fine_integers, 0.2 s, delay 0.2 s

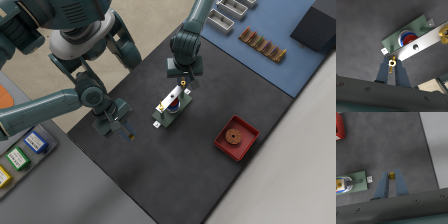R 448 -210 136, 49 0 -87, -1 -100 -1, 15. L 455 48 133, 0 0 -100, -71 -70 0, 15. Base. Camera 677 -271 864, -24 26 -94, 76 65 -2
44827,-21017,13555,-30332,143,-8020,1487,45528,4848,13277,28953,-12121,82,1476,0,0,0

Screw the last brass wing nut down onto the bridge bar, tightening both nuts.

44838,-21073,15991,-30420,125,-7973,785,45461,4910,13468,26305,-17138,100,754,-12,10,0
